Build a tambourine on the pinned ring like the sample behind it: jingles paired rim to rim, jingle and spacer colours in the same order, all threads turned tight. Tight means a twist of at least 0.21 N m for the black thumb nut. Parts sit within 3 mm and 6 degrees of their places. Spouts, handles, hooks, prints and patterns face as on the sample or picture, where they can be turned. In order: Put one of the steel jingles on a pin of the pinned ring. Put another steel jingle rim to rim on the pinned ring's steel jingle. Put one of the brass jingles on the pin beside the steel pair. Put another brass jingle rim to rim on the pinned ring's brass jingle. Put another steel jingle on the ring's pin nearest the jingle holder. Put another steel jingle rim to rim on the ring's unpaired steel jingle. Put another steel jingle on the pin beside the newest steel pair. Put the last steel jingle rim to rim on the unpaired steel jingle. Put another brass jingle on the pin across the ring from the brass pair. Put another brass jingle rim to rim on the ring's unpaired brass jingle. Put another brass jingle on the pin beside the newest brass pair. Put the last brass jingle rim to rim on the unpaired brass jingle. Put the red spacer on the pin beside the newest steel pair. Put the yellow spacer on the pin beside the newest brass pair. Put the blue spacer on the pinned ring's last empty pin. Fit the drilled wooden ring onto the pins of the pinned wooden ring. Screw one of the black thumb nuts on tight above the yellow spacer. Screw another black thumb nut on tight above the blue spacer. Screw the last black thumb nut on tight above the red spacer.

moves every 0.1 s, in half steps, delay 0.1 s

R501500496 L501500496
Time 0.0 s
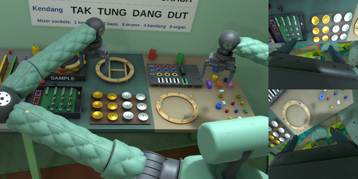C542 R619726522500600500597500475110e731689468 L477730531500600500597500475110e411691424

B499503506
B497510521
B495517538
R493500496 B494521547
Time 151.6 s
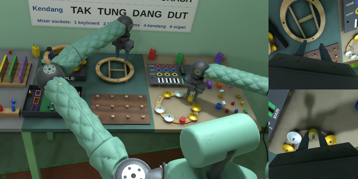C542 R609791556500600500584500446030e716724488 L509757591500600500586500449044e435713488

hold
hold
hold
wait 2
R502486499
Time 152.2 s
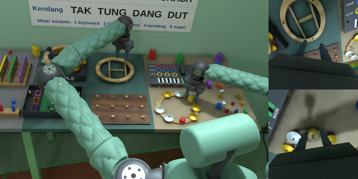C542 R609791556500600501584500446044e716724488 L509757591500600500586500449044e435713488

R502466499
R500434498
R501412496e494462499
R505404495500498500500e495454497
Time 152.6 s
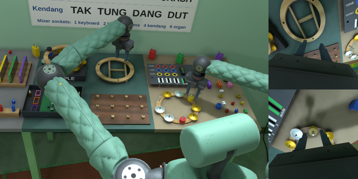C542 R609782556500600501584501446044e716721488 L509757591500600500586500449044e435713488

R515412495500496500500e502460492
R535438490498490500500e518478484
R557460484500482500500e534494475
R583482478500474500500e557504460
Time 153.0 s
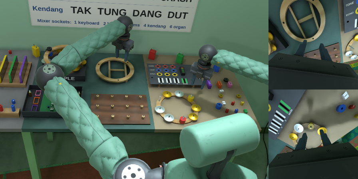C542 R614766555500600500587500451044e718712485 L509757591500600500586500449044e435712488

R600494476500468500500e567514452
R607502473500466500500e570514444
R603504472500468500500
R590512476500472500500
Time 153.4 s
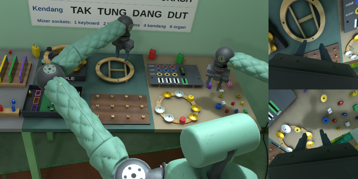C542 R634764550500600501596501472044e732713474 L510757591500600500586500449044e435712488

R572526482498478500500
R548552488498484500500
R526574494500492500500
R509582496e501534504
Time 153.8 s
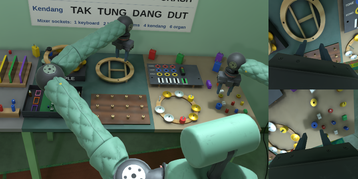C542 R647772547499600500599501486044e743718464 L509757591500600500586500450044e435713488

R503572497
R499548498
R500534498
R500518498
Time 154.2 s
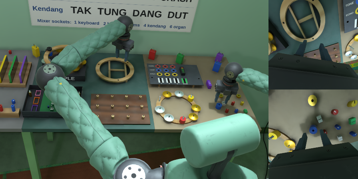C542 R648785547499600500599501486044e744724464 L510757591500600500586500449044e435713488

hold
R500502498
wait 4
R499500498
hold
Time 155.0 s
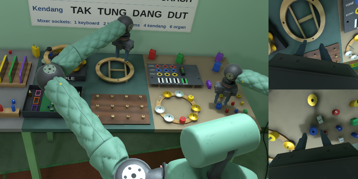C542 R648786547499600500599501486044e744725464 L509757591500600500586500449044e435713488

hold
hold
R500508500
R500518500
R502530499
